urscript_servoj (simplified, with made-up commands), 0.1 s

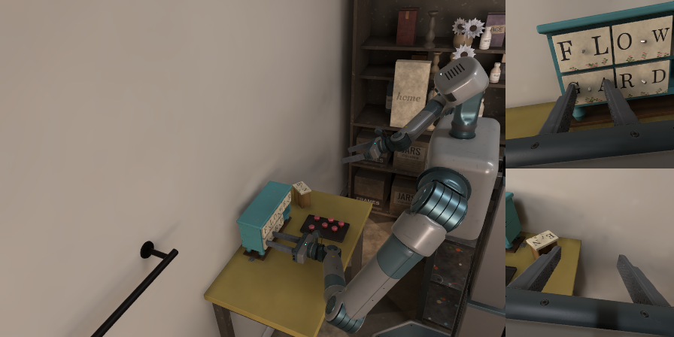R joints 20 88 -63 139 -22 -52 -77, 511 -430 228, 90 0 -44, 0 -100 0, 98. L joints 28 24 -76 92 -62 -68 -78, 667 93 86, 100 1 0, 1 -100 -1, 48. Torso joints 871. Base. Camera 54 1116 1199, 46 -71 -53, -87 -48 -11
right: servoj([0.3564, 1.5433, -1.0993, 2.4241, -0.3752, -0.9070, -1.3463])
right: rq_move(60)
left: servoj([0.4801, 0.4178, -1.3191, 1.6139, -1.0738, -1.1817, -1.3627])
left: rq_move(159)
set_torso([0.871])
set_base([0.000, 0.000, 0.0000])

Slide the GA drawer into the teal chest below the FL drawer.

right: servoj([0.3591, 1.5396, -1.0970, 2.4222, -0.3670, -0.9073, -1.3456])
left: servoj([0.4771, 0.4190, -1.3192, 1.6186, -1.0750, -1.1850, -1.3646])
set_base([0.000, 0.000, 0.0001])
